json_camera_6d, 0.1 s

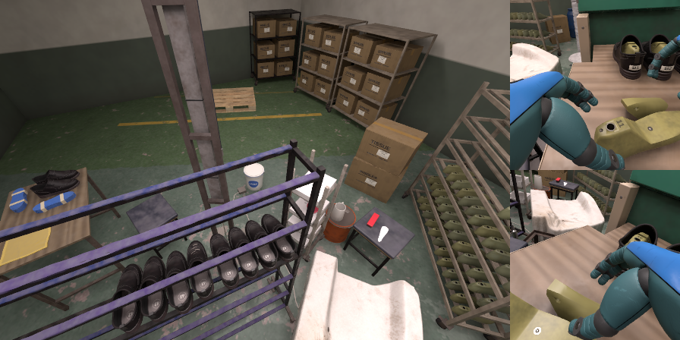R -98 1374 360, -17 36 92, 91 -30 29, 66, tips 15 6 124, 21 87 126, 4 87 125. L -224 1274 452, 27 95 13, -91 30 -28, 78, tips 15 0 125, 21 -93 125, 4 -93 125. Base. Camera 1352, -2 -73 -68
{"right": {"position": [-0.098, 1.374, 0.360], "rotation": [-0.378, -0.885, 0.273, 0.910, -0.301, 0.286], "gripper": 0.066, "thumb": [0.015, 0.006, 0.124], "index": [0.021, 0.087, 0.126], "middle": [0.004, 0.087, 0.125]}, "left": {"position": [-0.224, 1.274, 0.452], "rotation": [0.308, 0.040, -0.951, -0.912, 0.298, -0.283], "gripper": 0.078, "thumb": [0.015, 0.000, 0.125], "index": [0.021, -0.093, 0.125], "middle": [0.004, -0.093, 0.125]}, "base": [0.000, 0.000, 0.000]}

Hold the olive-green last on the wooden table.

{"right": {"position": [-0.097, 1.376, 0.366], "rotation": [-0.378, -0.885, 0.273, 0.910, -0.301, 0.286], "gripper": 0.059, "thumb": [0.015, 0.010, 0.124], "index": [0.021, 0.084, 0.126], "middle": [0.004, 0.083, 0.125]}, "left": {"position": [-0.219, 1.283, 0.457], "rotation": [0.308, 0.040, -0.951, -0.912, 0.298, -0.283], "gripper": 0.071, "thumb": [0.015, -0.004, 0.125], "index": [0.021, -0.088, 0.125], "middle": [0.004, -0.089, 0.125]}, "base": [0.000, 0.000, 0.000]}
